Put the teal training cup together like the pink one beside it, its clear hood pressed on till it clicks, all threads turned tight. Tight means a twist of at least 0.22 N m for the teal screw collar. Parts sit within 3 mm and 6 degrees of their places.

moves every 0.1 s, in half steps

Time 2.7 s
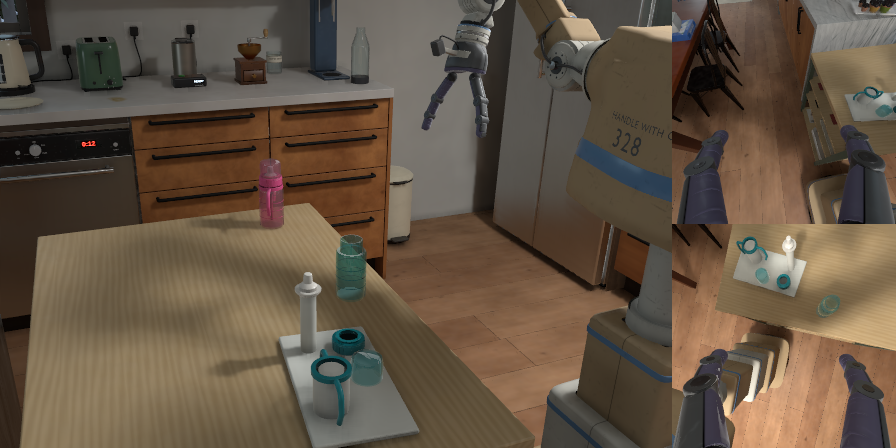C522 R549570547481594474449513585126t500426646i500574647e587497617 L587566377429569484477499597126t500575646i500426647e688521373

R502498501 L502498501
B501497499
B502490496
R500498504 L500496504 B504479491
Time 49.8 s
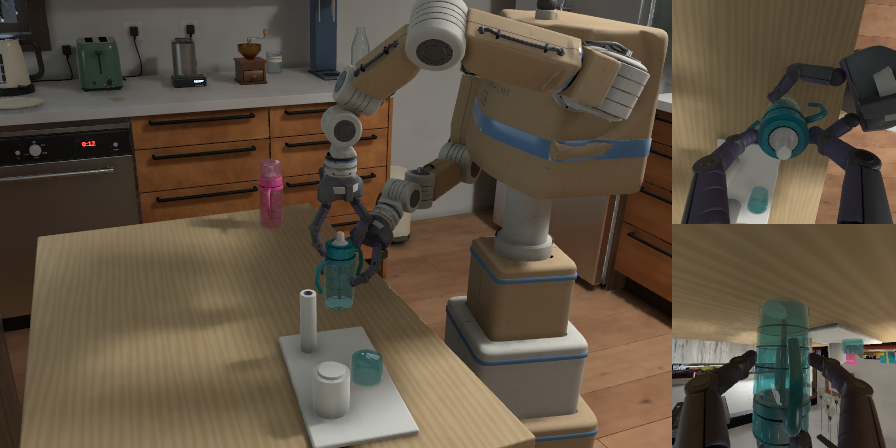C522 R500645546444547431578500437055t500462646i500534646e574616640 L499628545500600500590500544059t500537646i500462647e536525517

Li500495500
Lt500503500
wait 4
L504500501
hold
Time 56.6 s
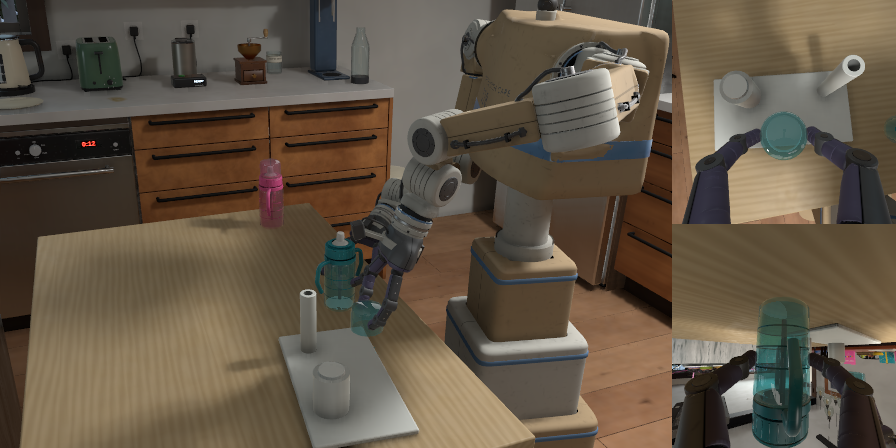C522 R500645546445547431578500437055t500462646i500534646e574616640 L509627484462592493481499598047t500532646i500468646e569539454

L491402559499518497500e478440522
L488414579501520498500e465446533
L487436592501518498500e455456542
L484454604500518500500
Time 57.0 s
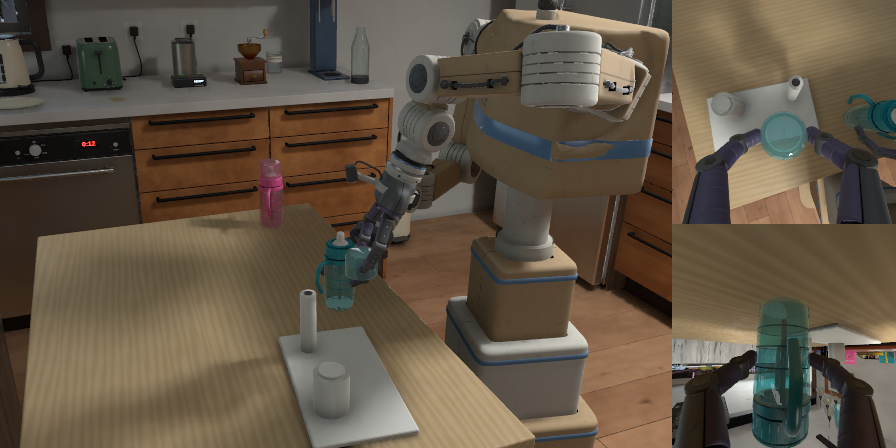C522 R500645546445547431578500437055t500462646i500534646e574616640 L506610499462592498494500600047t500532646i500468646e563528460

L484472610500518500500
L483488612500514500500
L484496614500512500500
L484502614500510500500
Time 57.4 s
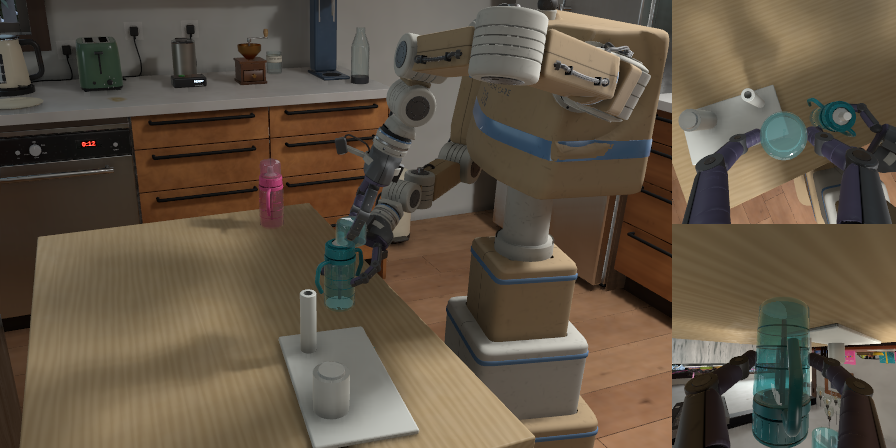C522 R500645546445547431578500437055t500462646i500534646e574616640 L503607521462592502505500600047t500532646i500468646e550524475

L485506613500512500500e445498588
L485518608501516503500e454506583
L487528592501520503500
L494538558501514503500
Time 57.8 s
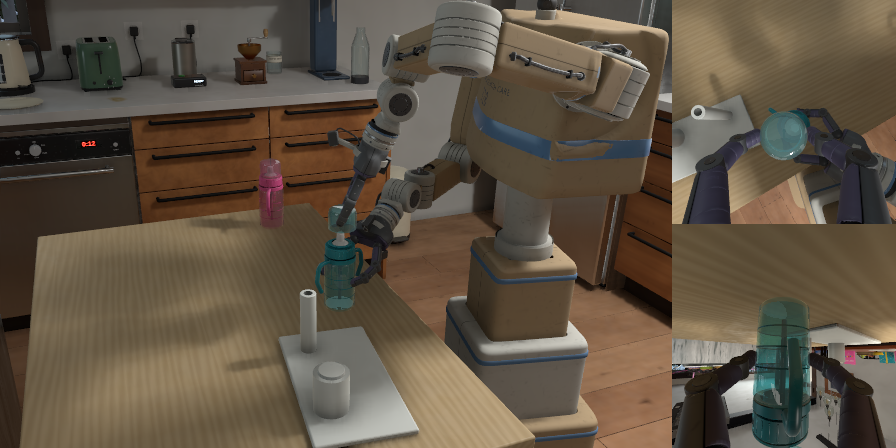C522 R500645546445547431578500437055t500462646i500534646e574616640 L500611543462592506515500599047t500532646i500468646e540525492

L499538523502508501500
L501524503
L503508499
L503498499499500502500
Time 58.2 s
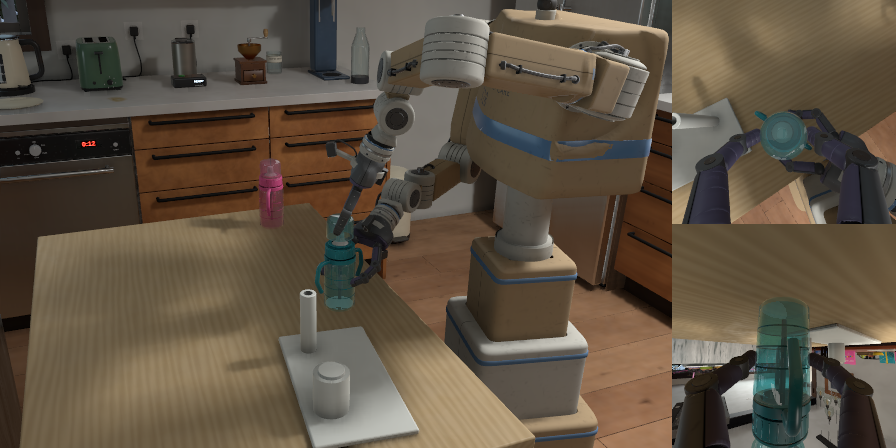C522 R500645546445547431578500437055t500462646i500534646e574616640 L499616545462592508519500598047t500532646i500468646e538530494

hold
hold
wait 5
L503508499t500475492i500537487
L503516499t500469489i500544481
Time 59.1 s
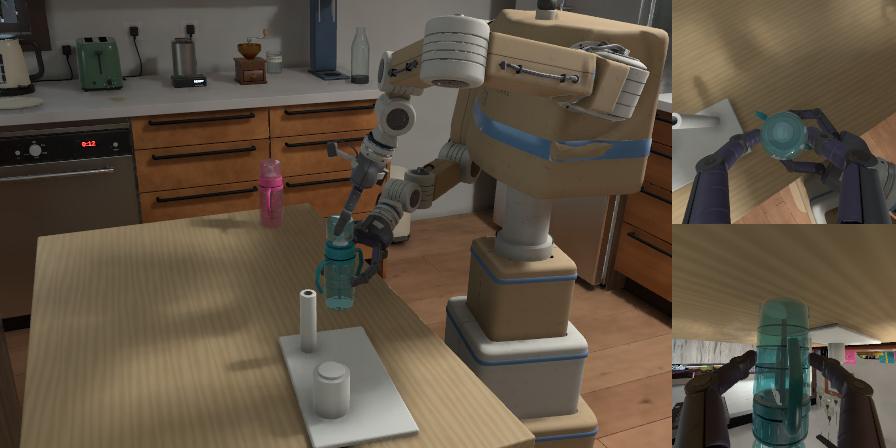C522 R500645546445547431578500437055t500462646i500534646e574616640 L499617545461592507519500598047t500532646i500468646e538530493

L503518499t500468488i500545480
L502516501
L502518501
L502522501
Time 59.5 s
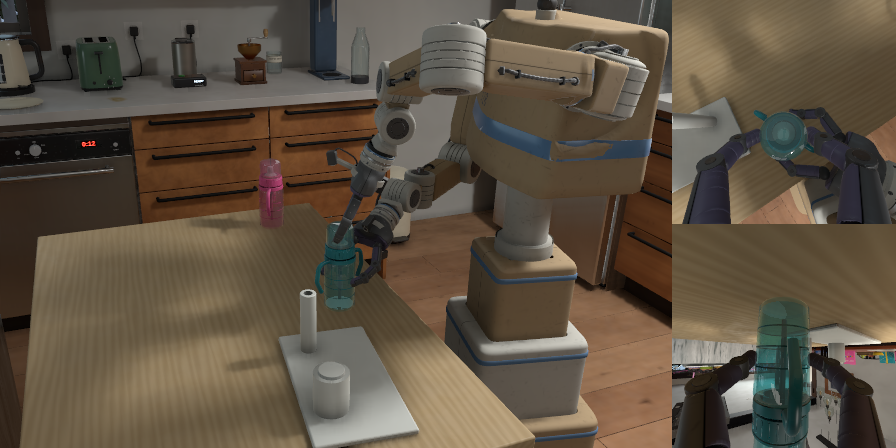C522 R500645546445547431578500437055t500462646i500534646e574616640 L499620545461592507519500598046t500531645i500469646e538532493

L502528501
L503534499
hold
L503528497
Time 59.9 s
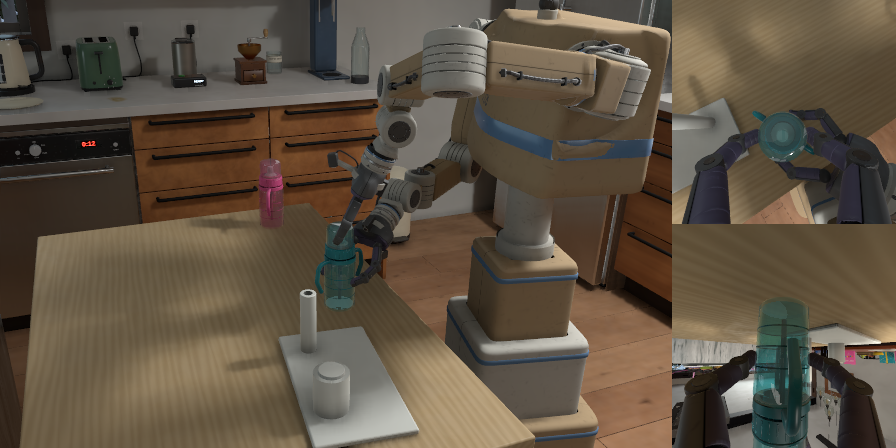C522 R500645546445547431578500437055t500462646i500534646e574615640 L499621545460591508519500598045t500530645i500468645e538534493

L503518499
L503506497
L503498499
L503490499
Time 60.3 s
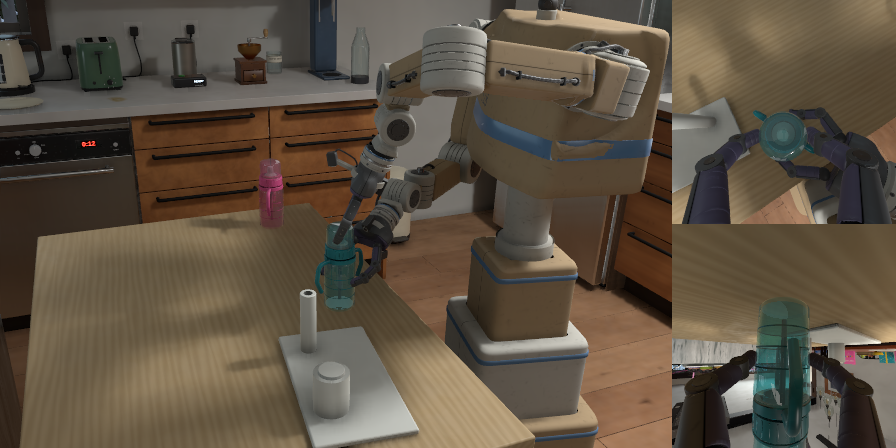C522 R500645546445547431578500437055t500462646i500534646e574616640 L499621545461592507519500598046t500531645i500468645e538533493

L504490500
hold
hold
R503500503 L504496501
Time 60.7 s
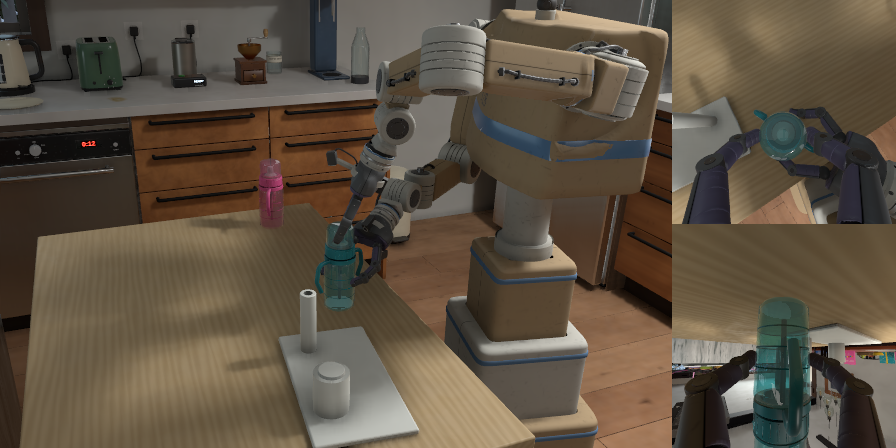C522 R500645546445547431578500437055t500462646i500534646e574616640 L499620545461592507519500598046t500531645i500468646e538532493

Rt500516497i500476494 L501500503t500476492i500536487
Rt500505499i500492499 Lt500492498i500513497
Rt500499500i500501500 Lt500501500i500499500
Rt500497500i500503500 Lt500503500i500497500
Rt500496500i500505500 Lt500504500i500495500
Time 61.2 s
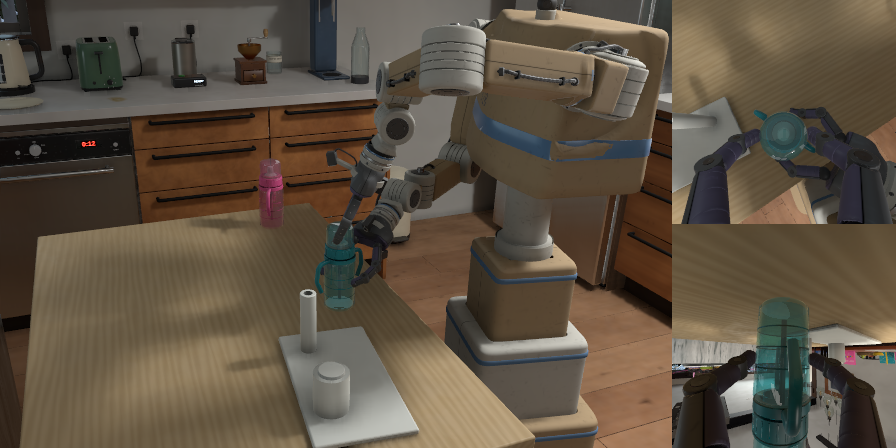C522 R500645546445547431578500437060t500460646i500536647e574616640 L499621545461592507519500598051t500533645i500466646e538533493

Rt500493500i500509500 Lt500506500i500494500
Rt500495500 Lt500506501
Rt500498500i500505500 Lt500504501i500498501
Rt500501500 Lt500501501
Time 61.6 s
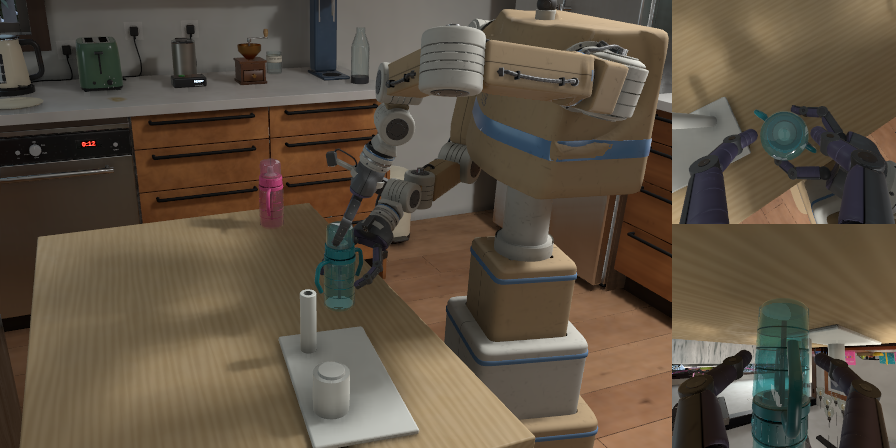C522 R500645546445547431578500437073t500454646i500543647e574616640 L499621545461592507519500598061t500539646i500461646e538533493

hold
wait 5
R514488514t500490500i500510500 L504478501t500511500i500489500
R525478529 L504454501
R541464549 L511428500
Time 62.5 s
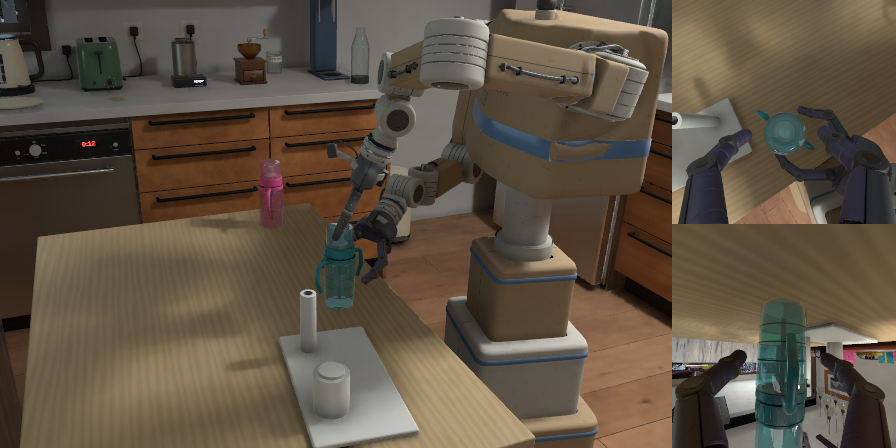C522 R503643549445547431578500437089t500447646i500552647e577617643 L499615545461592508519500598079t500549646i500453647e538530493

R553456562 L520412497
R556452570 L542414491
R553454566 L559430487e530444480
R542460556 L560450485e530448484
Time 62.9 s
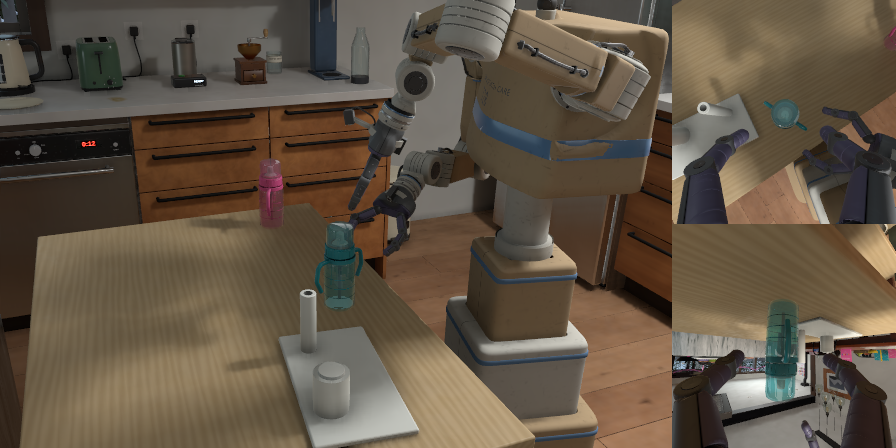C522 R514634563445547431578500437092t500446646i500554647e586618655 L508600542461592508519500598083t500550646i500451647e544519489

R530472538 L546470488e527454491
R516486519 L526486495
R506494507 L509494499
L502496501
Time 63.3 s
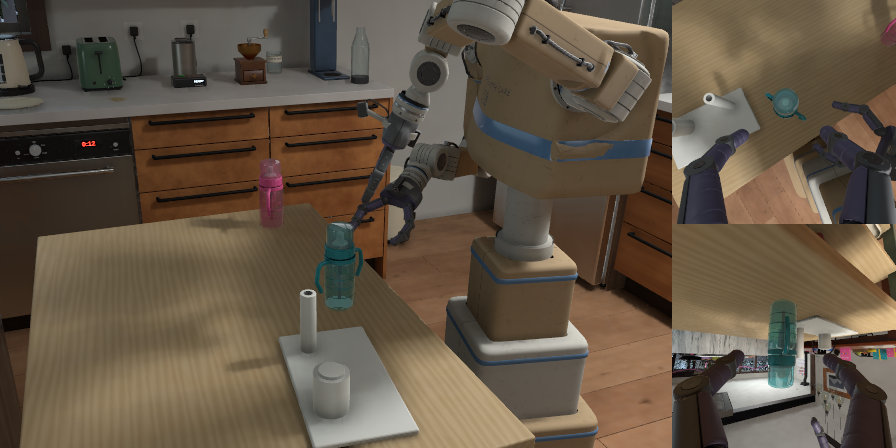C522 R517631566445547431578500437092t500446646i500554647e589619660 L513597541461592507519500598083t500550646i500451647e547512488

hold
hold
L504498501
hold
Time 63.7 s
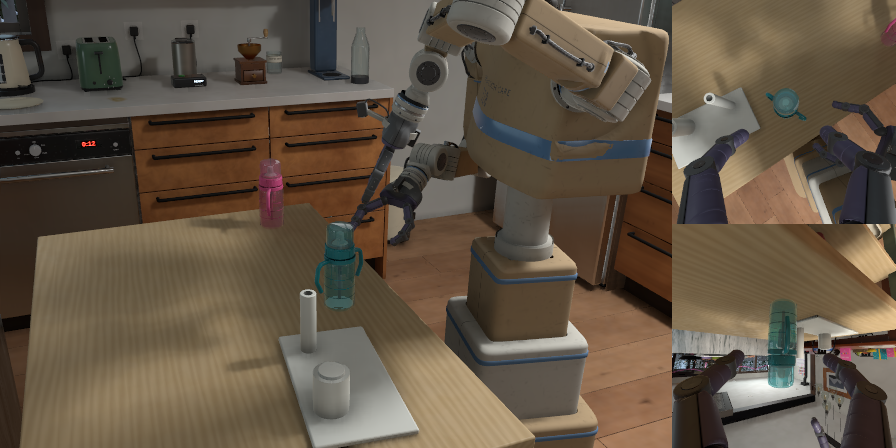C522 R517631566445547431578500437092t500446646i500554647e589619660 L513597541461592507519500598083t500550646i500451647e547512488

hold
hold
hold
hold
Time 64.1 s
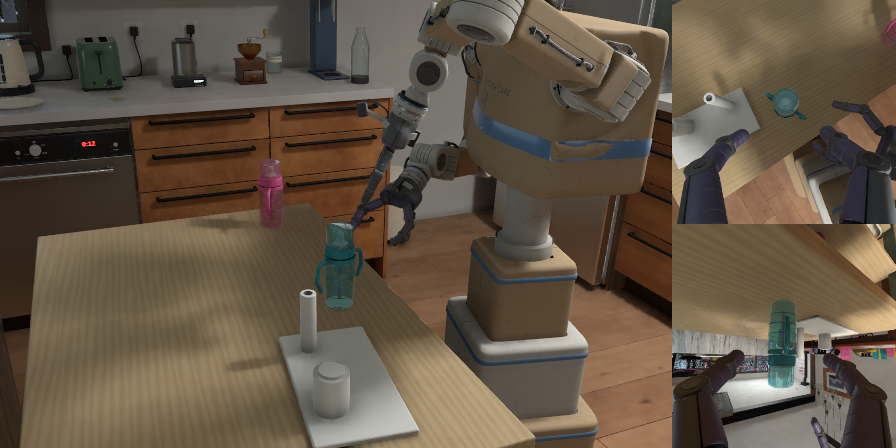C522 R517631566445547431578500437092t500446646i500554647e589619660 L513597541461592507519500598083t500550646i500451647e547512488

done
